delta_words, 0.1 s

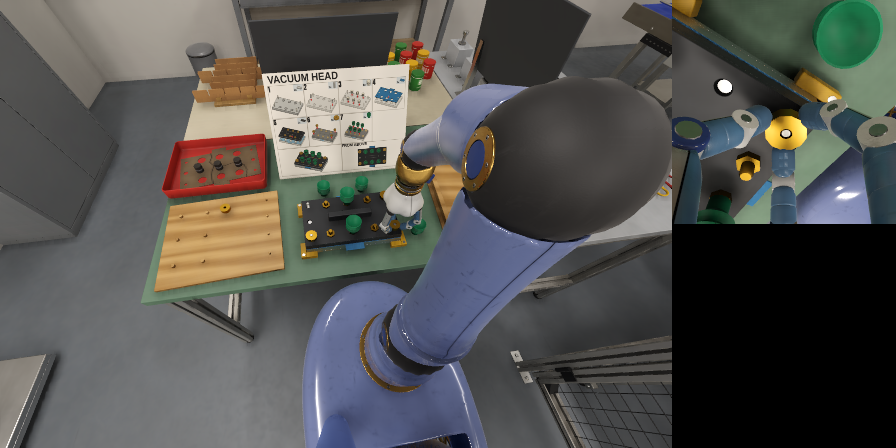R 157 573 370, 0 100 0, 20 0 -98, 24, tips 0 -18 146, 18 10 147, -19 10 147. Base. Head -9 57. Camera 636, 0 84 54, 100 0 0

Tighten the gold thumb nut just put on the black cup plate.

R right 1 ccw 7 open 2t500498500i501500500m500500500 B500500500 E500499
